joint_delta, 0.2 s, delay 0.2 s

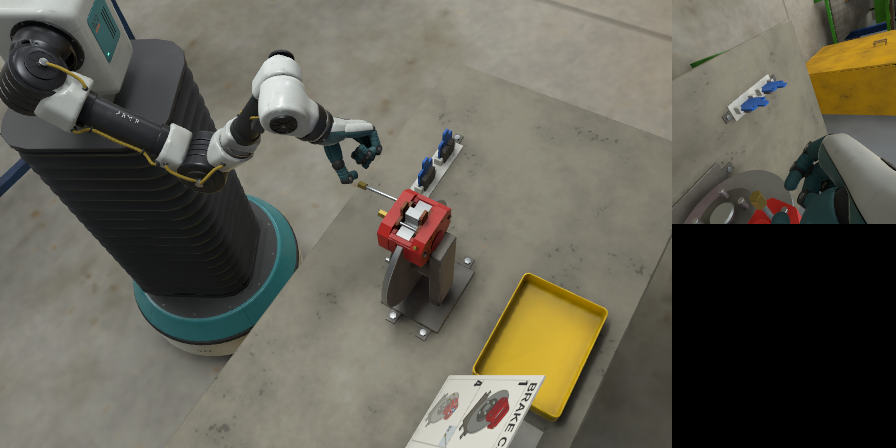R joints 46 3 101 12 -108 -69, 591 -254 1038, 37 -44 -82, 47 85 -25, 11, tips 17 29 106, 17 66 108, 6 43 74, -10 41 65, -21 39 60. Torso joints 337. Base. Camera 713 -902 1950, -15 51 -85, 99 9 -13

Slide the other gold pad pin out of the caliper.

R423675574783660640499t500500500i500500500m500500499r500500499l500500500
